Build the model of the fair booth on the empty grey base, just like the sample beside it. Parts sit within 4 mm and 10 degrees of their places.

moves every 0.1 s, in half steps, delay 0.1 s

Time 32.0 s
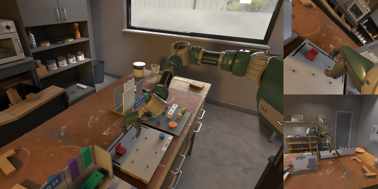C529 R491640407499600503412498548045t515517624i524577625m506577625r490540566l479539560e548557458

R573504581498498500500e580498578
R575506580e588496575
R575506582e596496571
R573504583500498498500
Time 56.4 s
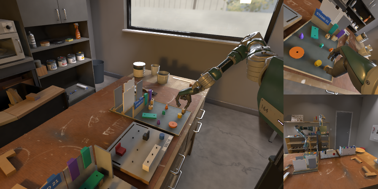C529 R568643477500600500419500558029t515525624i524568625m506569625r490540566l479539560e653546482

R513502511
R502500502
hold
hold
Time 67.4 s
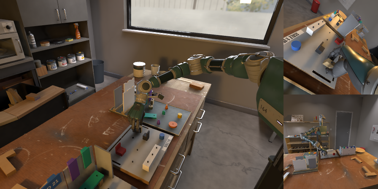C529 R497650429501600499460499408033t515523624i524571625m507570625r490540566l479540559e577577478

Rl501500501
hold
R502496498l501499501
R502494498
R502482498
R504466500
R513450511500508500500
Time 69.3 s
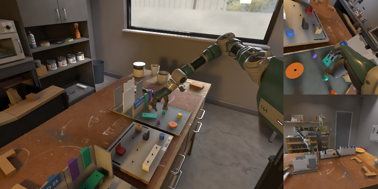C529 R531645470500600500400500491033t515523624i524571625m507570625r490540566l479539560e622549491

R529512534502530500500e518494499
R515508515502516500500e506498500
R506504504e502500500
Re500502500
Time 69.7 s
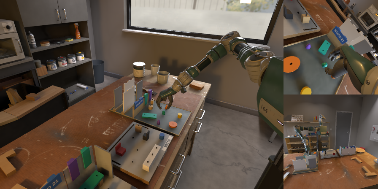C529 R537647477500600500400500510033t515523624i524571625m507570625r490540566l479539560e624548491

hold
hold
R502516496
R502532494500498500500
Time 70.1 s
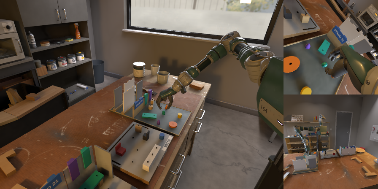C529 R537648477500600501400500510033t515523624i524571625m507570625r490540566l479539560e624549491

R502536496
R502530498
R502518498
hold
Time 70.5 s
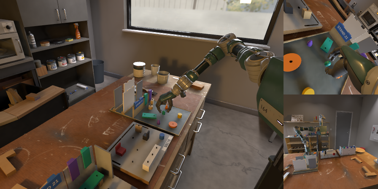C529 R537655477500600500400500509033t515523624i524571625m507570625r490540566l479539560e620552491

hold
hold
Rt500505500i499494500m500495500
Rt500511500i499489500m500490500
Rt500504500i499498500m500498500
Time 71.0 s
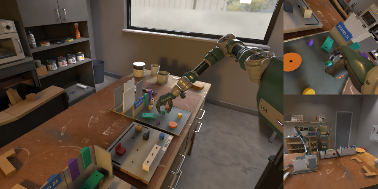C529 R537655477500600500400500509027t515525624i524568625m507568625r490540566l479539560e620552491

Ri500499500m500499500
Rt500503500i500496500m500496500
Rt501503499i500497499m500497499
Rt501509498i500495499m499495499r500501498l500500498
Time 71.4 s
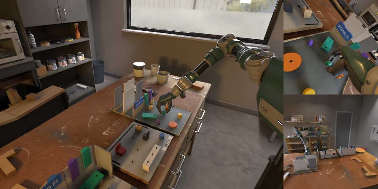C529 R537655477500600500400500509020t515529624i523564626m507564625r490540566l479539560e620552491

Rt500499500i500499500m499500500r499500500l500501500
Rt500504500i500496500m500498500
Rt501508498i499494498m500496498r500500498l500501498
Rt501513496i499493498m500494498
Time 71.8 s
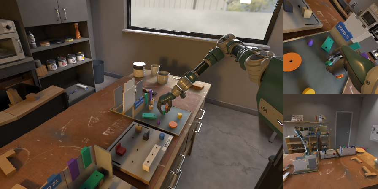C529 R537655477500600500400500509015t515532624i524561626m506561625r490540566l479539559e620552491

Rr500500497
Rt501512496i499492497m500495498r500500497l501500498
Rl501501498
Rr500500497l501501498
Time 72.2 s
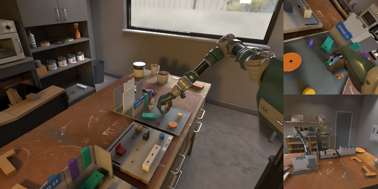C529 R537655477500600500400500509011t515534624i524560625m506559624r490540562l479540556e620552491

Ri498493498r500500497l500500498
hold
R502490496t502512496r500501497l500500498
R501476492500502500500
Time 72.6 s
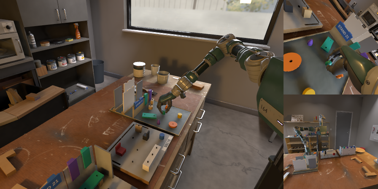C529 R537655477500600500400500509011t515534624i524561625m506559624r490540559l479540554e621552491

R498462474500506500500t502508498i499494498m500497499l500501498
R490456447500510500500r500501499
R484460423500514500500
R481472407500518502500t501508498r500501499
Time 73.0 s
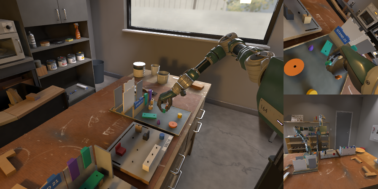C529 R535647469500600500401500514012t515533624i524561625m506559624r490542557l478541551e621551491

R480482401500520502500t501510497m500496499r499501499
R480488399500520502500t501511497i499493498
R480488399500520502500t501513496i499492498m499495498
R480488399500520500500r500501500
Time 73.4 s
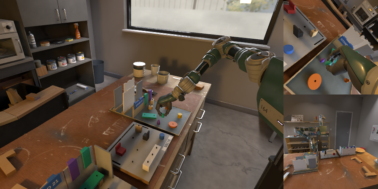C529 R531644448499600500404499529012t515533624i524561625m507559625r490542556l478542551e608559491

R480488401500520500500e402546478
R480488401500520502500t502512496e393544466
R480488401500520502500
R482490399500520500500
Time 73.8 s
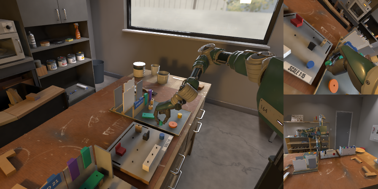C529 R526641427498600500410498543011t515534624i524560626m506559624r490543556l478542551e585569484

R482490399500522500500
R482488401502522502500e396544424
R482492403502520502500e405538417
R483496409500518502500e421536416
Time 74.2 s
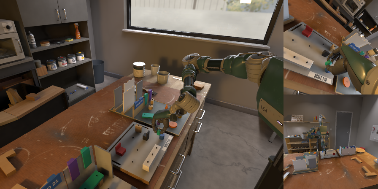C529 R522639406497600501418497557011t515534624i524560626m506559624r490543556l478542551e562579468

R488504427500514500500e444532430
R492512454500508500500e470524454
R498514478500504500500e488512479
hold
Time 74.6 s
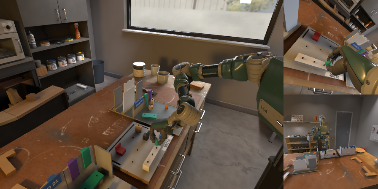C529 R519641393497600501423497564011t515534624i524560626m506558624r490543556l478542551e554584456

hold
hold
hold
Rt502511497i498491497m501496499
hold
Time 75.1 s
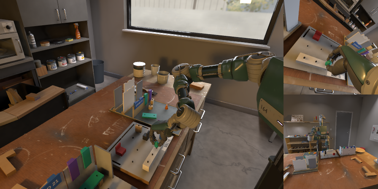C529 R519641393497600501423497564011t515534624i524560626m506558624r490543556l478542551e554584456

hold
R502502498500500502500t501510497i498493497m500497498
R504506496500500506500t501509498m500498499
R506508496t501507498i498494498m500499499
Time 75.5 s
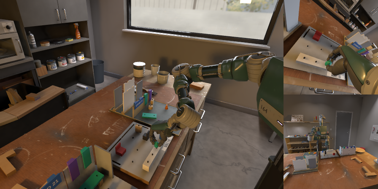C529 R519642393496600501423496564011t515533624i524560625m507559625r490543556l478542551e554585456

R504510496t501509497i498493498m500498499
R502510498t502511497m500497499
R502510498i499492498
R502510498t502512496i499491497m500496498
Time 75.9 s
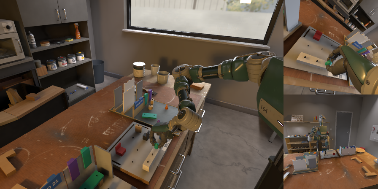C529 R519643392494600501423495564012t515533624i523561625m507559625r490543556l478542551e554586456

R502506498
Rt501511497i498492497
Rm499496499
hold
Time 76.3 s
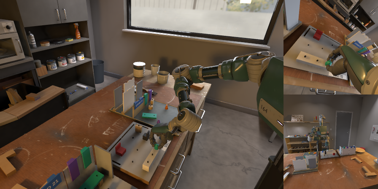C529 R519645392494600501423495564011t515533624i524560625m507559624r490543556l478542551e555586456

Rt502512496i499491497
hold
Rt501506498i499496498m500498499
R502498498t500499500i499500500m501500500
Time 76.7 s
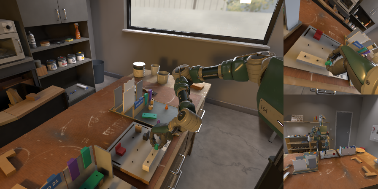C529 R519645392494600501423495564011t515534624i524560625m506558625r490543556l478542551e555586456

Ri499501500m500501500
Rt500499500i500502500m500502500
Rt500498500i500502500m500503500
Rt500497500i500503500m500503500
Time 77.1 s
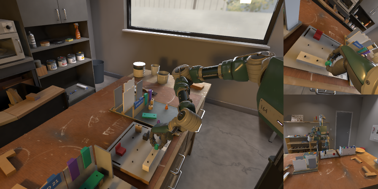C529 R519644392494600501423495564015t515531624i523563625m506560625r490543556l478542551e555586456

Rt500492500i500508500m500509500r500498503l500499501
Rt500487500i500513500m500514500r500497504l501498505
Rt500486500i500514500m500516500r500498507l500499504
Rl500499502
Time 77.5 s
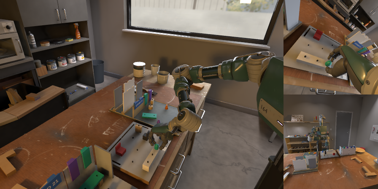C529 R519644392494600501423495564037t515521624i523573626m506572625r490541559l478540554e555586456

Rr500500504l500500502
hold
Rr500500502
Rr500500502l501500502
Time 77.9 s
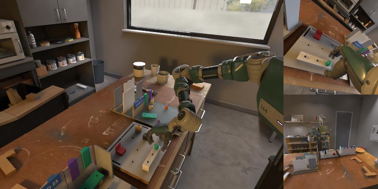C529 R519644392494600501423495564051t515514624i523580625m506580625r490540566l479540558e555586456

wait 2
Rl500500501
hold
R502498498
R502496498
R502486498
R502472498
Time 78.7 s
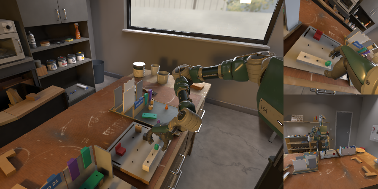C529 R519643392494600501423495564051t515514624i523580625m506580625r490540566l478540559e554586456

R503462516500506502500
R504462546498514504500
R504472576498522504500e536472555
R503488594496528504500e551472564
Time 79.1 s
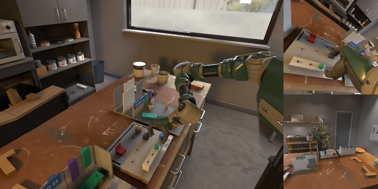C529 R519637399492600501428494569051t515514624i523580625m506580625r490540566l478540559e556583460

R502500600496532504500e559478562
R504506602496532506500e563478555
R504506602498532506500
R504506602498532506500
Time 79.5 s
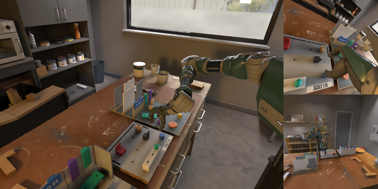C529 R519637424488599500449494586051t515514624i523580625m506580625r490540566l478540559e572577475

R504506602496532506500
R504506602496532504500
R504506602498532504500
R502504602498532506500e548472524
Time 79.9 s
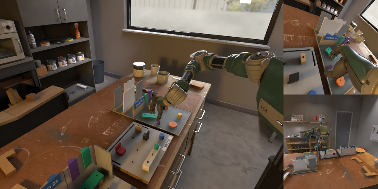C529 R520638447485599501471494595051t515514624i523580625m506580625r490540566l478540559e585572483

R504506602498532506500e546470522
R504504602496532506500e541474517
R504506602496532506500e539478515
R504506602498532506500
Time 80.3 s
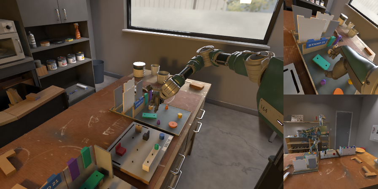C529 R520639466481598503492496600051t515514624i523580625m506580625r490540566l478540559e592567487

R504504602498532506500
R502504600498530506500
R504504598498530504500
R503504592498528504500
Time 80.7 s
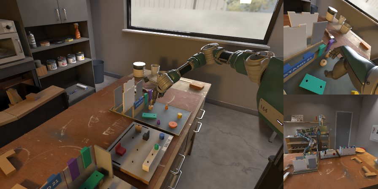C529 R520641491478597506518498598051t515514624i523580625m506580625r490540566l478540559e598564489

R502502576498524504500
R504502552498518504500
R502500528500510502500
R503498510
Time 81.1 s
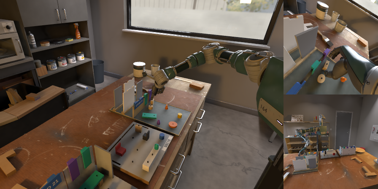C529 R520642504477597507531500595051t515514624i523580625m506580625r490540566l478540559e599563489

hold
hold
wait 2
R502510496500500502500
R500522496
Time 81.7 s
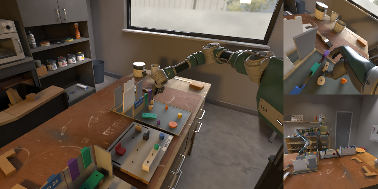C529 R520642504477597508531500595051t515514624i523580625m506580625r490540566l478540559e599564489

R500534496
R502540498
R504534498
R502524498
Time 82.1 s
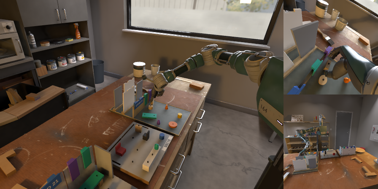C529 R520650504476597508531500595051t515514624i523580625m506580625r490540566l478540559e597567488

R502510498
hold
hold
Rt500503500i500497500m500498500
Rt500508500i500492500m500492500
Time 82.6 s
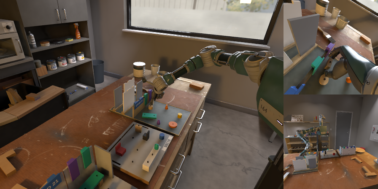C529 R520652504476597508531500595051t515514624i523580625m506580625r490540566l478540559e596567488

Rt500501500i500499500m500498500
Rt500505500i500498500m500498500r500500499
Rt500501500i500497500m500498500r500500499
Rt500504500i500495500m500496500r501500500
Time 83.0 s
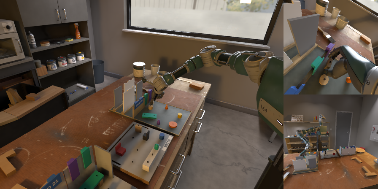C529 R520652504476597508531500595042t515519624i523576626m506576625r490540566l478540559e596567488

Rt500504500i500495500m500496500r500500501
Ri500496500m500496500
Rt500499500i500499500m501500500
Rt501505499i500497499m500499499r500500499
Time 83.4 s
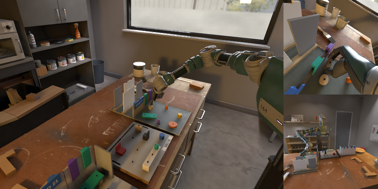C529 R520652504476597508531500595034t515522624i524570626m506571625r490540566l479540559e596567488

Rt501511498i500495499m500497499r500500497l500500498
Rt501514497i499494498m500494498l501500497
Rr500500497
Rt501513497i499492498m500493498r500500497l501501498
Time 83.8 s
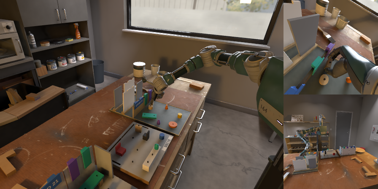C529 R520652504476597508531500595032t515524624i524570625m506571624r490540564l479540557e596567488

Rr500500497l500500498
Rr500500497l500500498
Rr500500497l500500498
R504496498500498500500t501508499i499495500m500496500l500501498
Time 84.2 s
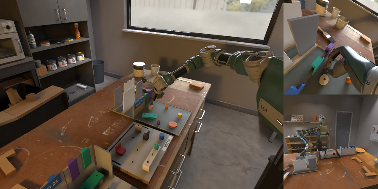C529 R520652504476597508531500595031t515524624i524570625m507570624r490540561l479540555e596567488

R506480496r500501497l500501498
R513462493500494500500l500501498
R529442486500484500500t501509498
R546428472500474500500r500501499l500501499
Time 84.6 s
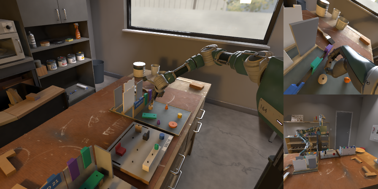C529 R521648504476597507529500596032t515523624i523570626m507570625r490541557l478541552e599565489

R544424452500466500500
R531434433500458500500
R501456416500456500500t501511498i500494498m499495498r499501499
R475476406500456498500t501513498i499493498m499494498
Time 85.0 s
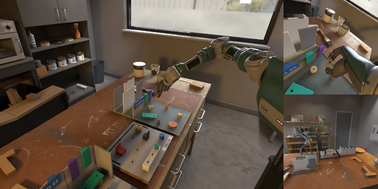C529 R529632492475597501501499600032t515523624i523570626m507570625r490542557l478542551e613554491

R456490403500460498500t501513497r499501499
R450498404500462498500m500494498
R450500404500462500500t501510498m500495499r500501500
R450500404500464500500e447526492
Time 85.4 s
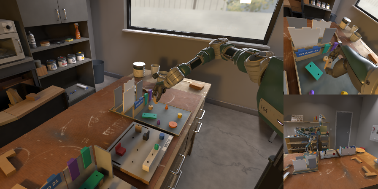C529 R520631471477597494471500596031t515523624i523569625m506570625r489542556l478542551e605560490

R452498403500464500500i500494499
R450496404500464500500
R452500403500464500500
R450500406500464500500
